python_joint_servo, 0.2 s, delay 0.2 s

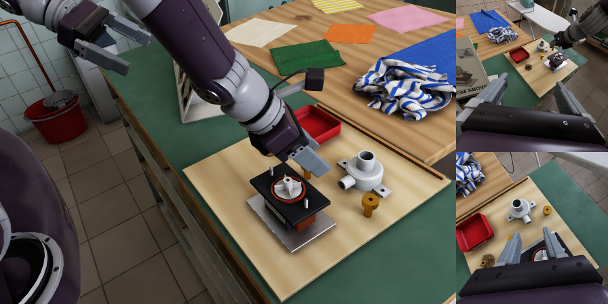R joints -4 10 49 95 -102 21 -47, 504 -238 1005, 50 -32 -80, -54 -84 0, 46. L joints 15 -5 23 137 97 49 25, 388 103 1148, 54 -63 -56, -80 -60 -9, 94. Torso joints 781. Base. Camera 166 -499 1393, 42 64 -65, 76 -63 -14
right.servo_j([-0.067, 0.176, 0.855, 1.654, -1.782, 0.371, -0.813])
right.gripper.move(0.046)
left.servo_j([0.260, -0.085, 0.400, 2.387, 1.685, 0.857, 0.429])
left.gripper.move(0.094)
torso.move(0.781)
base.move(0.000, 0.000, 0.000)

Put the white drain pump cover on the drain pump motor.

right.servo_j([-0.018, 0.539, 0.527, 1.491, -1.525, 0.358, -1.113])
left.servo_j([0.261, -0.085, 0.399, 2.388, 1.684, 0.858, 0.429])
